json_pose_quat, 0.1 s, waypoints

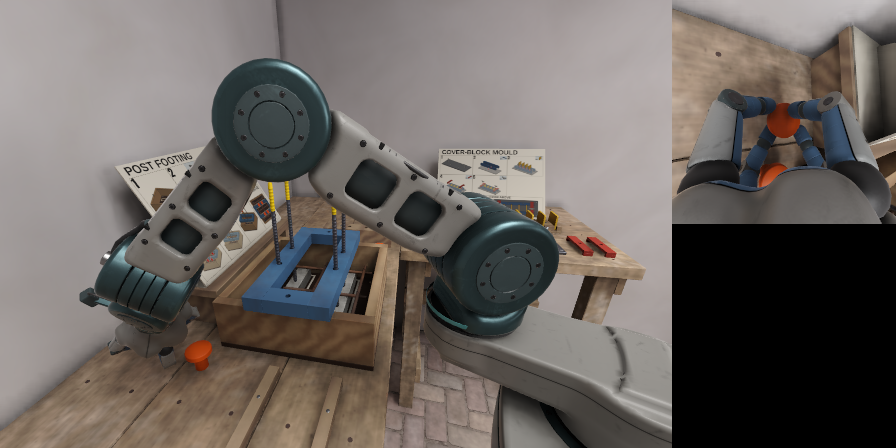R 759 68 64, 64 -29 -71, -41 -91 0, 40, tips 0 -28 156, 20 0 154, 0 31 157, -24 0 155. Base. Camera 235 330 470, 41 -83 -37, -90 -43 -3
{"arm": {"position": [0.759, 0.068, 0.064], "rotation": [0.082, 0.904, -0.193, 0.373], "gripper": 0.040, "thumb": [0.000, -0.028, 0.156], "index": [0.020, 0.000, 0.154], "middle": [0.000, 0.031, 0.157], "ring": [-0.024, 0.000, 0.155]}, "base": [0.000, 0.000, 0.000]}

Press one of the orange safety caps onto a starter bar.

{"arm": {"position": [0.750, 0.064, 0.111], "rotation": [0.082, 0.904, -0.193, 0.372], "gripper": 0.025, "thumb": [0.000, -0.002, 0.143], "index": [-0.007, 0.000, 0.137], "middle": [0.000, -0.010, 0.133], "ring": [0.005, 0.000, 0.138]}}
